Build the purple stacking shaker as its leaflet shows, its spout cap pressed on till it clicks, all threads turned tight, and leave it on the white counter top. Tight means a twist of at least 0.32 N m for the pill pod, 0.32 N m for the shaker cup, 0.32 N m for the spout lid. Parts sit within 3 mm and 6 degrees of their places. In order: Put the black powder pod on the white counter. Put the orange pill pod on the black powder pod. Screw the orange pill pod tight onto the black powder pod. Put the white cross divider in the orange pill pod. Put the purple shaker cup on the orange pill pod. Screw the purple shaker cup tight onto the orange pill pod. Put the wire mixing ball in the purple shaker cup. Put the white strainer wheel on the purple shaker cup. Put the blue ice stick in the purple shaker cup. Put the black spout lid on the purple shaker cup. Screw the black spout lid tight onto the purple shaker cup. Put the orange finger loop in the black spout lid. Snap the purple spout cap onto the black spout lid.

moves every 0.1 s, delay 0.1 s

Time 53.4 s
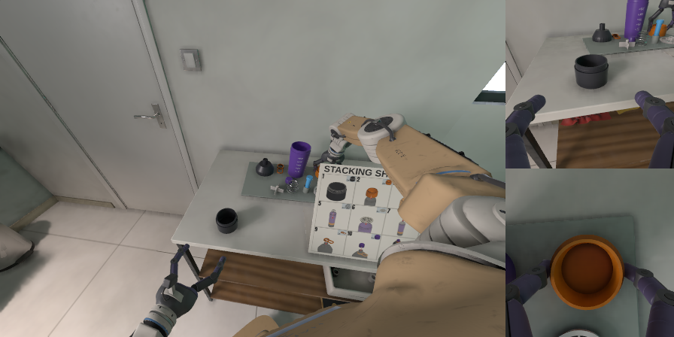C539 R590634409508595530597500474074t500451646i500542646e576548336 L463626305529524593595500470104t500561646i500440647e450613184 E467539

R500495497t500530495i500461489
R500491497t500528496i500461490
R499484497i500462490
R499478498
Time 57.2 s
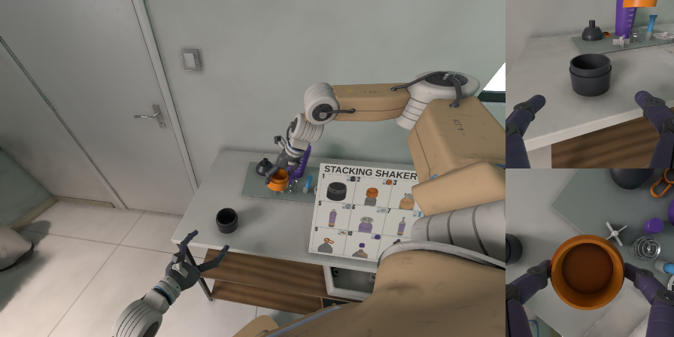C539 R518606363480595523585505552073t500452646i500542646e581526333 L464631318541524588591500458104t500561646i500440647e441614200 E467539

R455507473501490499500e461497511
R456507472501490499500e458495508
R459506472501490500500
R460506470501491500500
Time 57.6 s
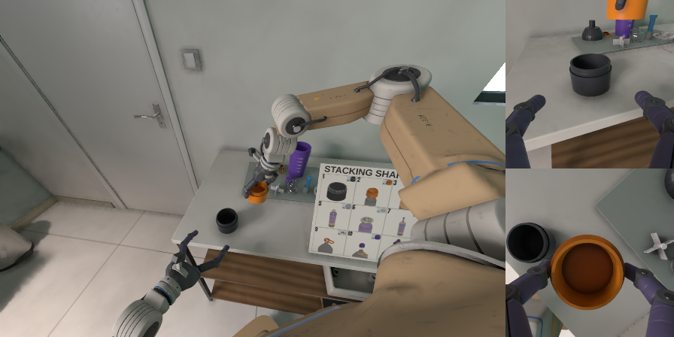C539 R499609351478595522576502565073t500452646i500542646e564524336 L464631318541524588591500458104t500561646i500440647e441614200 E467539

R461505469501491499500
R465504471501492499500
R474502477501494500500
R485500485501497500500
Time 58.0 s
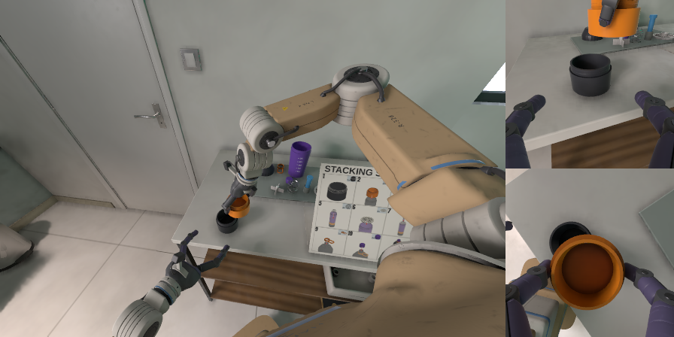C539 R484612340477595521568500573073t500452646i500542646e548524336 L464631318541524588591500458104t500561646i500440647e442614200 E467539

R493499493t500525497i500465492
R498499497500499500500
hold
hold
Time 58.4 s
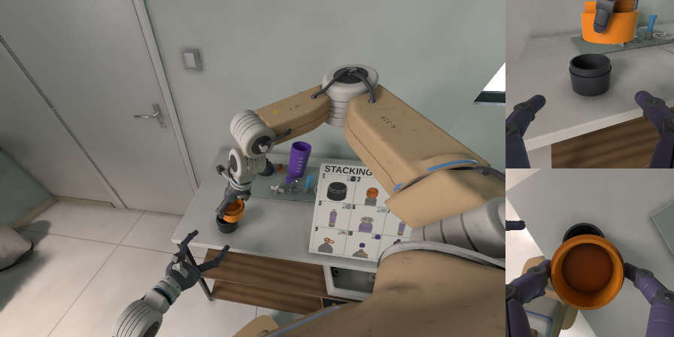C539 R482612338477595521567500574073t500452646i500542646e545524336 L464631318541524588591500458104t500561646i500440647e441614200 E467539

hold
hold
R500498500
R501498501
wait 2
